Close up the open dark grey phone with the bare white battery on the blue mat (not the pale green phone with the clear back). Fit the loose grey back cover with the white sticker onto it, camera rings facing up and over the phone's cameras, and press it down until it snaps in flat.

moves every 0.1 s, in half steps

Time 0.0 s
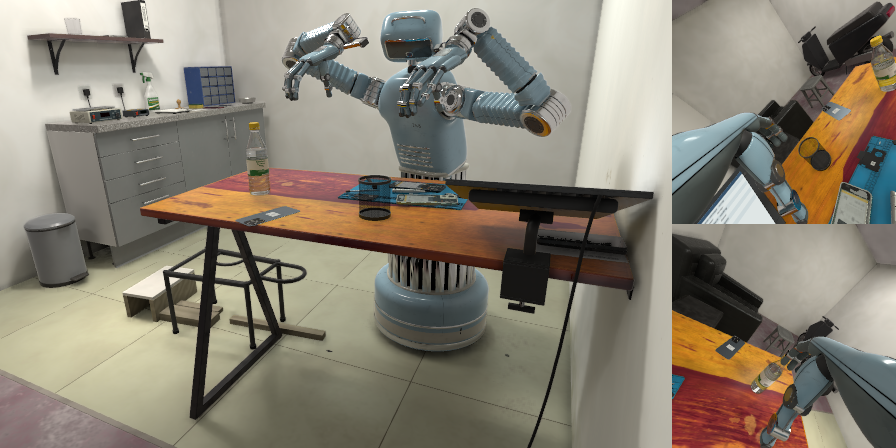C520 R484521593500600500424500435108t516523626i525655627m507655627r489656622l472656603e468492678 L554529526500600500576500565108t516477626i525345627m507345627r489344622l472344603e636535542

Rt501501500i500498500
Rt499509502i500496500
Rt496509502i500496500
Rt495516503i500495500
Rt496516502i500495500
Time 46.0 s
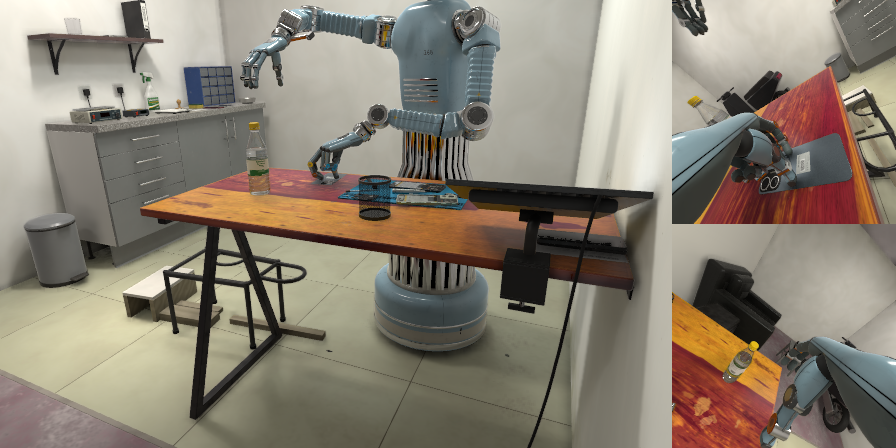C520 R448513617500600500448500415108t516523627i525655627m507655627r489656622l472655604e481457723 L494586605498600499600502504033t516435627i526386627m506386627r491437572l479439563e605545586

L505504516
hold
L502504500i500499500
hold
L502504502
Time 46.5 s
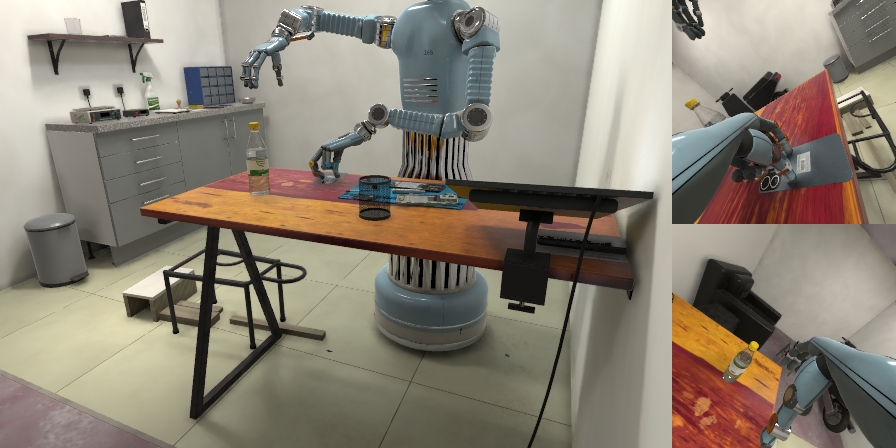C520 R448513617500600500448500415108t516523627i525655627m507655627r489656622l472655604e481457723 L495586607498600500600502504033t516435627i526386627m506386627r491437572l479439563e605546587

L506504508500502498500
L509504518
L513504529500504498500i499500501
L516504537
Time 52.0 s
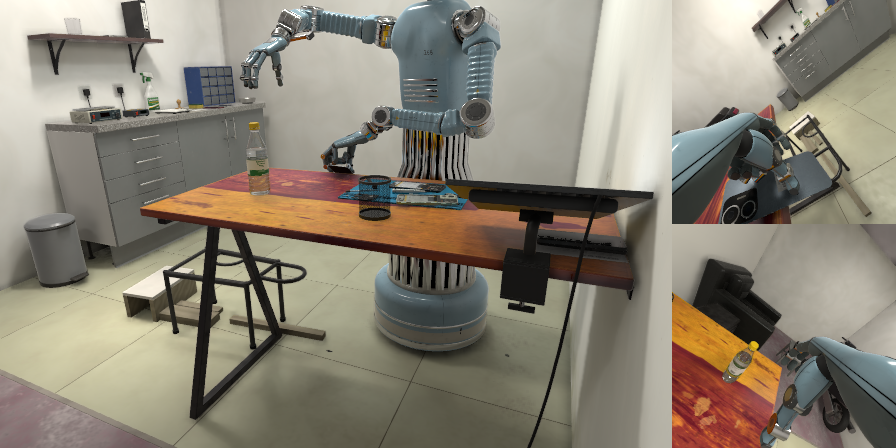C520 R448513617500600500448500415108t516523627i525655627m507655627r489656622l472655604e481457723 L505588633500600501592500461057t516445628i525372627m507373627r491438566l480439557e605542581

Lt500496500i500503500m500504500r499500497l500500497
Lt500496500i500505500m500505500r499498506l500500506
Lt500496499i500505500m500505500
Lt500496499i500505500m500505500
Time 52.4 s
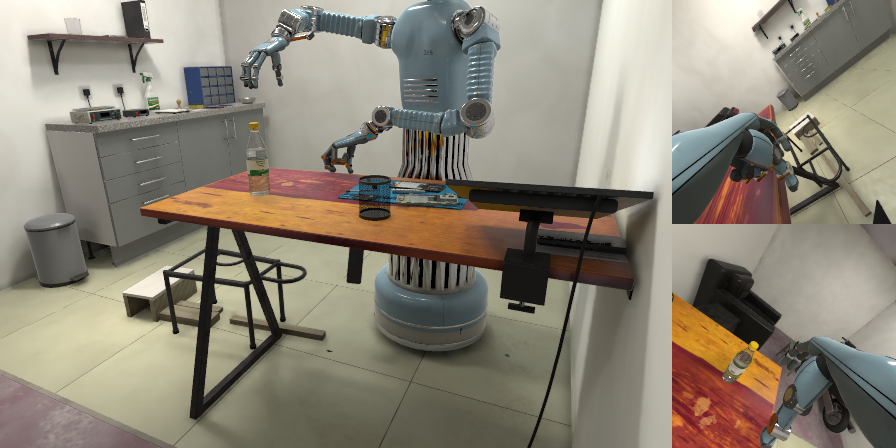C520 R448513617500600500448500415108t516523627i525655627m507655627r489656622l472655604e481457723 L505588633500600501592500461047t517441627i525377627m507378627r491437571l479439561e605542581

Lt500496499i500505500m500505500l501500502
Lt500495499i500505500m500505500
Lt500495499i500505500m500505500
Lt499495499i500505500m500505500
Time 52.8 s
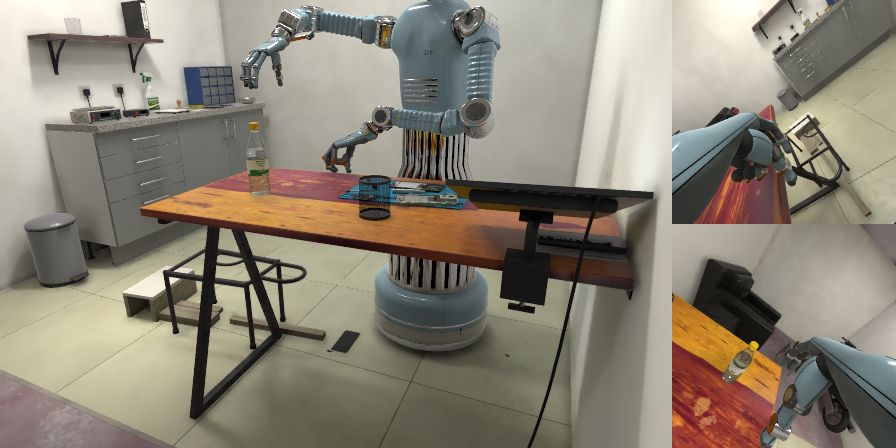C520 R448513617500600500448500415108t516523627i525655627m507655627r489656622l472655604e481457723 L505588633500600501592500461034t517434626i525383627m507384627r491437572l479439562e605542581

Lt499495502i500505500m500505500
Lt500495500i500505500m500505500
Lt500495499i500505500m500505500
Li500505500m500505500
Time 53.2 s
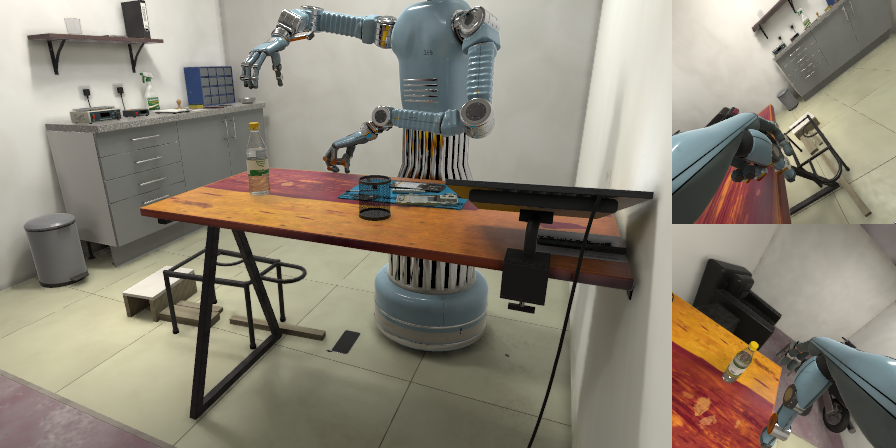C520 R448513617500600500448500415108t516523627i525655627m507655627r489656622l472655604e481457723 L505588633500600501592500461021t516428627i525389627m507390627r491437572l479439562e605542581

Li500505500m500505500
Lt500499500i500505500m500505500
Li500505500m500505500
Li500505500m500505500
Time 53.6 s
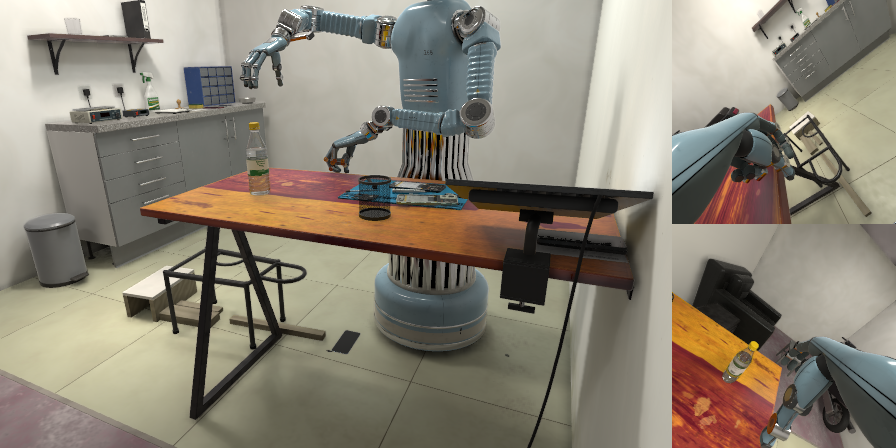C520 R448513617500600500448500415108t516523627i525655627m507655627r489656622l472655604e481457723 L505588633500600501592500461013t516426626i525395627m507397627r491437572l479439562e605542581

Lt500503502i500505500m500505500
Lt500505501i500505500m500505500
Li500505500m500505500
Li500505500m500505500
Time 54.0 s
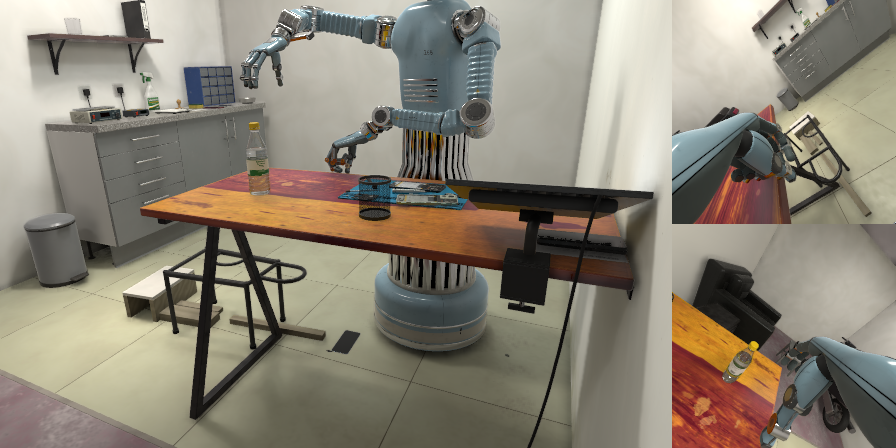C520 R448513617500600500448500415108t516523627i525655627m507655627r489656622l472655604e481457723 L505588633500600501592500461011t516429628i525401627m506402627r491437572l479439562e605542581

Li500505500m500504500
Lt500498500i500500499m500499500
Lt500490498i500501500m500500499r500500499l501500499
R500502502500504496500 Lt500490498i500502500m500501500r500501500l501500500
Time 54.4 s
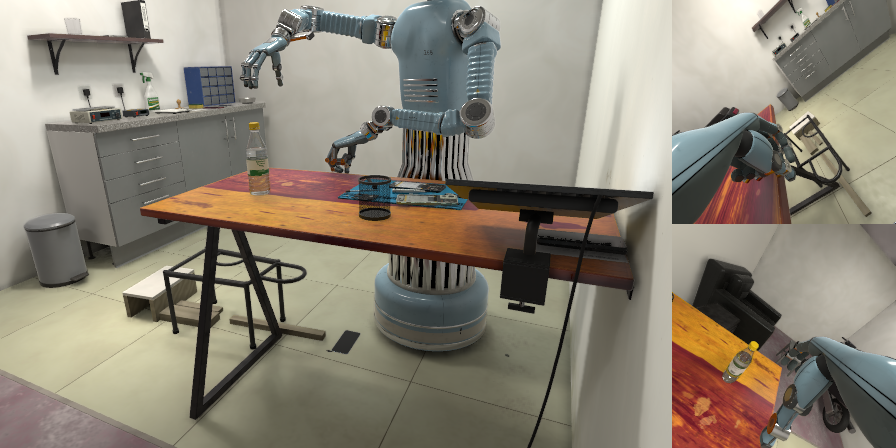C520 R448513617500600500448500415108t516523627i525655627m507655627r489656622l472655604e481457723 L505588633500600501592500461007t516427628i525404627m507404627r491437571l479439562e605542581

R498504504498508492500 Lt500492498r500500501
R498508508497514486500 Lt500498500r500500501
R495514512495522480500 Lt500496499
R493518514493530474500
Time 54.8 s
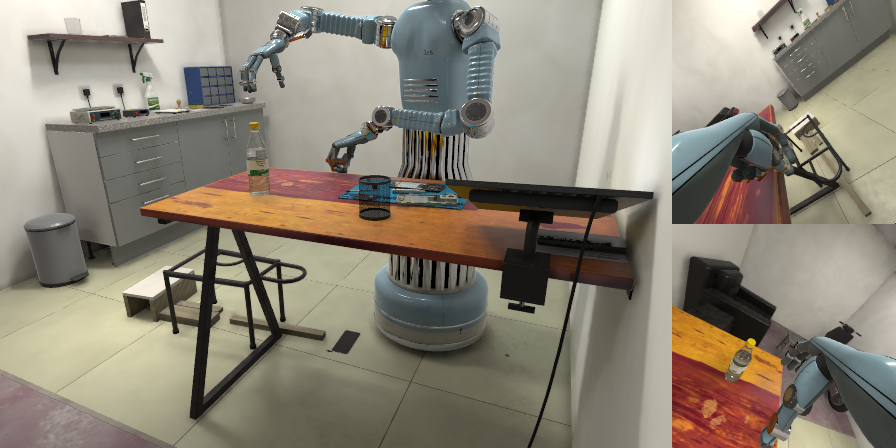C520 R447515619513599496437505423108t516523627i525655627m507655627r489656622l472655604e481458724 L505588633500600501592500461000t516419626i525407627m506406627r491437572l480439562e605542581

R491520518494536468500 Lt500499500r500500499
R491522522492544462500 Lt500499499i500502499m500501499r500500498l500500499
R491526524492550458500 Lt501496499i499503499m500503499r500501496l501500497
R489530525490556455500 Lt501494498i499504499l501500496
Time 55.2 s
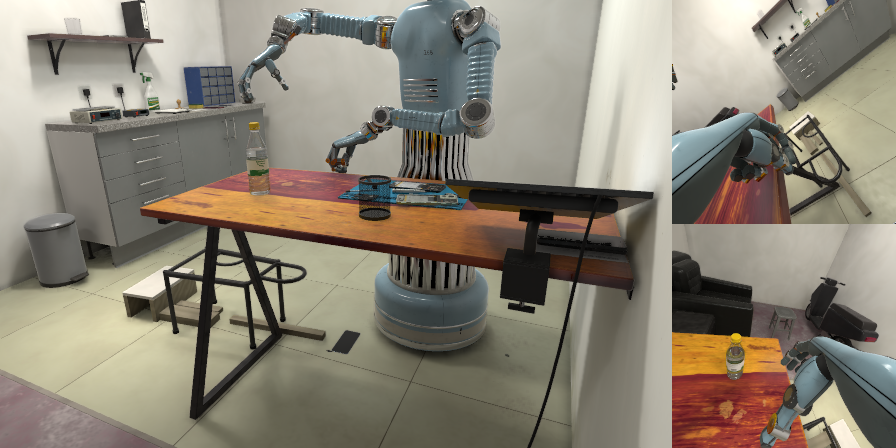C520 R446520623538590481418523448108t516523627i525655627m507655627r489656622l472655604e481459724 L505588633500600501592500461000t516418625i525408627m507407627r491438570l480439560e605542581

R489532529490562451500 Lt500498500i500499501m500500501r500500496
R488534535490568449500e500516506 Lr499499498
R486536539492574450500e500522508 Lt500498499r499499500l500500501
R488540543493580448500 Li500501500r499499502l500500503
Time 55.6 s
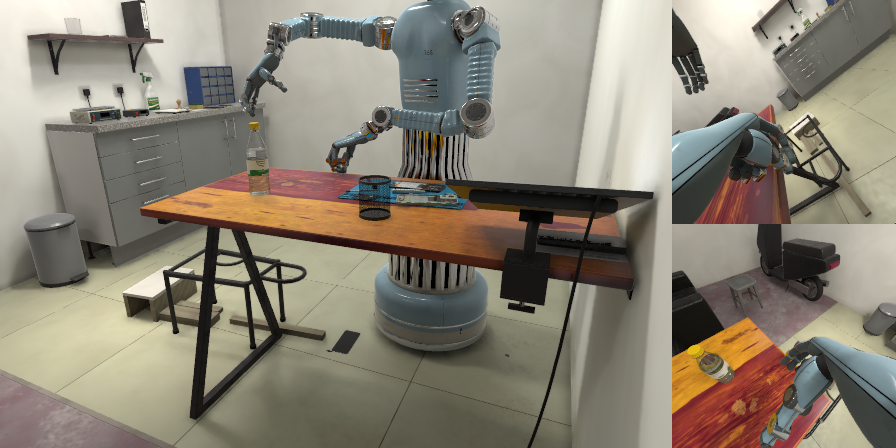C520 R444527629551570450417554491108t516523627i525655627m507655627r489656622l472655604e481463726 L505588633500600501592500461000t516417625i526406628m507407628r490438568l479439559e605542581

R490542546493586446500 Lt500496499i500502499m500501499r500499500l501500501
R491542552497590448500 Lr500499498l501500499
R493544556499592448500e502516510 Lr500500497l501500497
R497544558500594450500e502520510 Lr500500497
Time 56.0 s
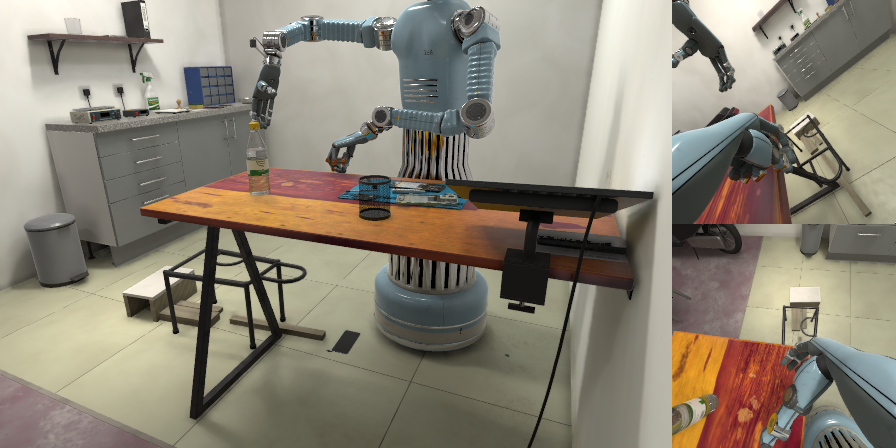C520 R441536639528550418456582535108t516523627i525655627m507655627r489656622l472655604e481466728 L505588633500600501592500461000t516416625i526407627m507406627r491437567l479439558e605542581

R503544560504594452500e502516510 Lr500500497l501500498
R507540562506594452500e502514506
R513538563510594454500e504514508
R519536563514594457500e504516508 Lr499499499
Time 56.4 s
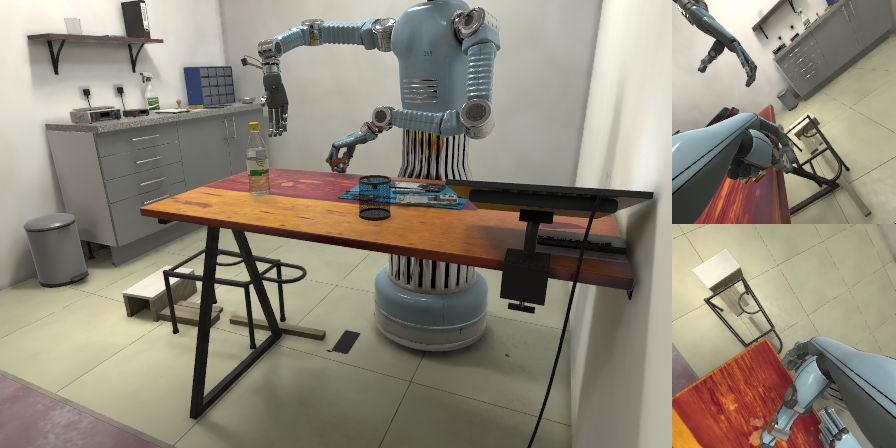C520 R441545653484553417520585550108t516523627i525655627m507655627r489656622l472655604e482469730 L505588633500600501592500461000t516416625i526407627m507406627r491437565l479438556e605543581

R521532563516592461500e504516508
R525528559518586463500e504512508
R529524555520582463500e504514508
R532520552522578465500e504516508
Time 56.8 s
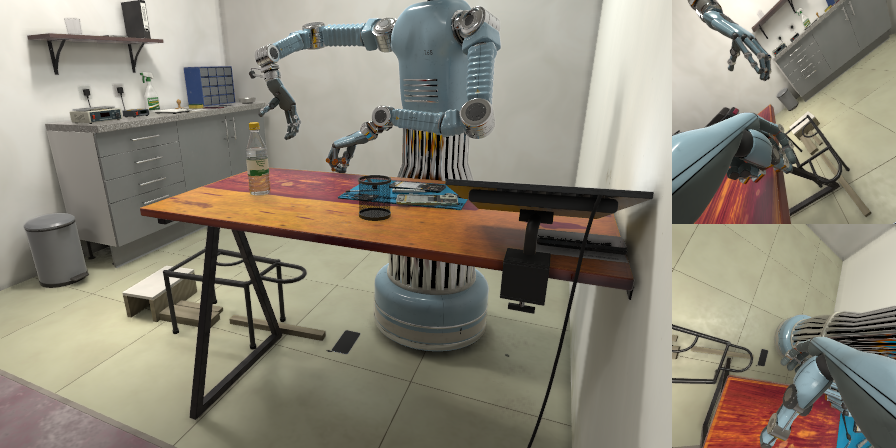C520 R446552667456572446570565530108t516523627i525655627m507655627r489656622l472655604e483472732 L505588634500600501592500461000t516416625i526407627m507406627r491437565l479438556e605542581

R534516548524572469500
R532510544523566473500
R530508538523558475500
R529504531521552477500e502512504
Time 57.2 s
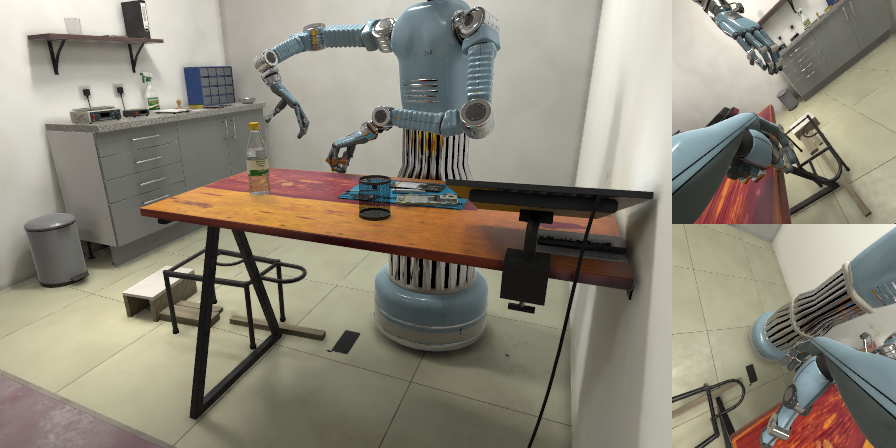C520 R452555678455587482589546500108t516523627i525655627m507655627r489656622l472655604e484473734 L505588633500600501592500461000t516416625i526407627m507406627r491437565l479438556e605542581

R525502525519546479500e502514504
R523502523517538483500e504508506
R519500517515530487500e504506506
R515498513510522490500
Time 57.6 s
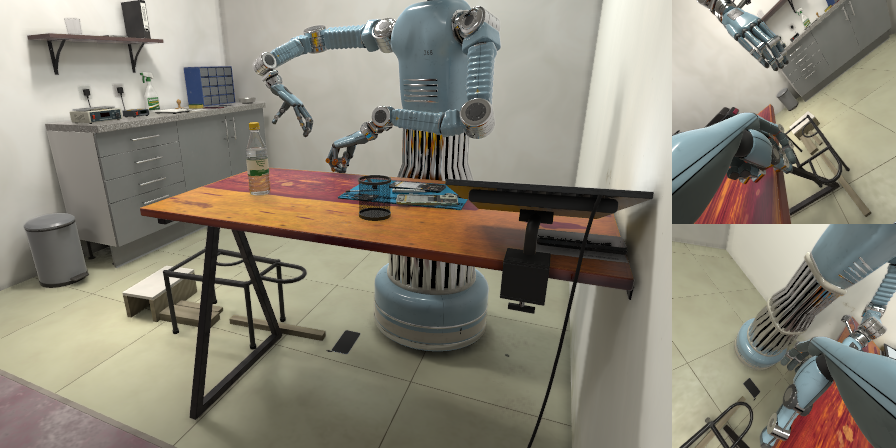C520 R458555684464593504591536480108t516523627i525655627m507655627r489656622l472655604e485475735 L505588633500600501592500461000t516416625i526407627m507406627r491437565l479438556e605542581

R510498508508516492500
hold
R502500500
R502500500500500500500
hold
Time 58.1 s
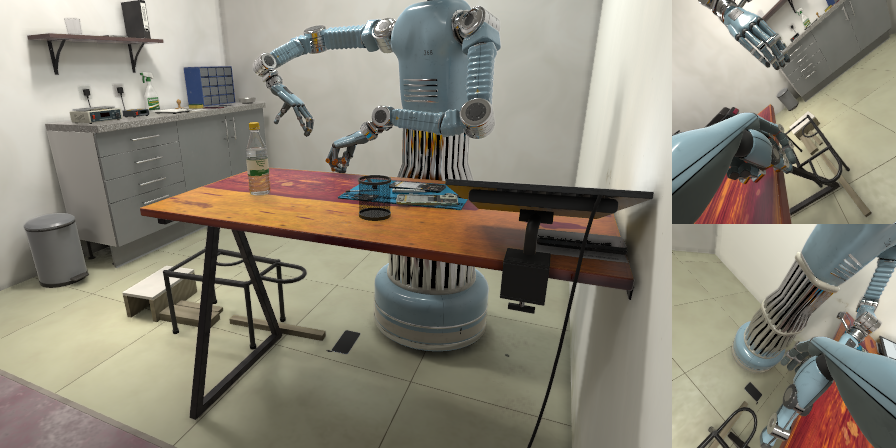C520 R459555685467594509591534476108t516523627i525655627m507655627r489656622l472655604e485475735 L505588633500600501592500461000t516416625i526407627m507406627r491437565l479438556e605542581

hold
Rt500504501i501510495m500508498r499508497l498503497
Rt497507502r498510496l496502498
Rt495509502i501510495m500507498r498510495
Rt495513502i500506497m500505499r498508496
